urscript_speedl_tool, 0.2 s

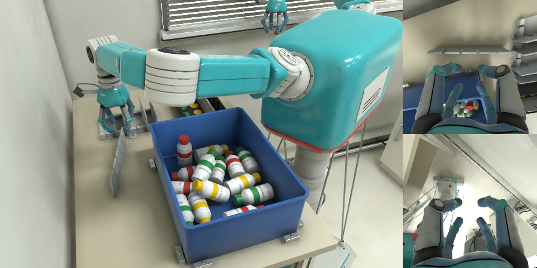R 300 473 1351, 3 100 0, 99 -2 16, 42, tips 0 -28 123, 27 0 123, 0 28 123, -28 0 123. L -236 526 746, 0 100 -1, -75 1 66, 42, tips 0 28 123, 27 0 123, 0 -27 123, -27 0 123. Base. Camera 693, -1 60 80, 100 1 0

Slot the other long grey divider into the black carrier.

speedl(in_tool([0.000, -0.002, 0.000, 0.00, 0.00, 0.00]), a=5) # right
rq_move(170) # right
set_thumb([0.000, 0.000, 0.000]) # right
set_index([0.000, 0.000, 0.000]) # right
set_middle([0.000, 0.000, 0.000]) # right
set_ring([0.000, 0.000, 0.000]) # right
speedl(in_tool([0.007, -0.003, 0.129, 0.00, -0.03, -0.02]), a=5) # left
rq_move(170) # left
set_thumb([0.000, 0.000, 0.000]) # left
set_index([0.000, 0.000, 0.000]) # left
set_middle([0.000, 0.000, 0.000]) # left
set_ring([0.000, 0.000, 0.000]) # left
set_base([0.000, 0.000, 0.00])
